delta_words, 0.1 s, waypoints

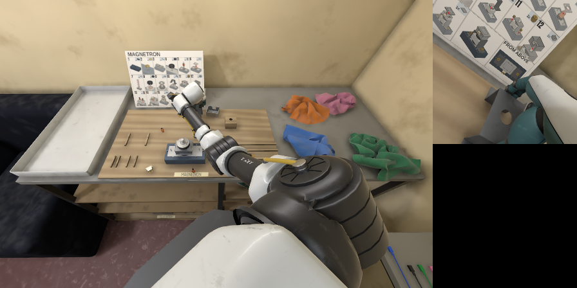R -108 608 669, 0 100 0, -1 0 100, 78, tips 15 0 124, 23 93 126, 6 93 125, -10 41 66, -21 39 60. Base. Head -41 53. Camera 677, 0 80 60, 100 0 0

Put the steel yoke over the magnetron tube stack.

R up 1 close 16t500520500i500492501m500494500r500500498l500500499 B500500500 E504499
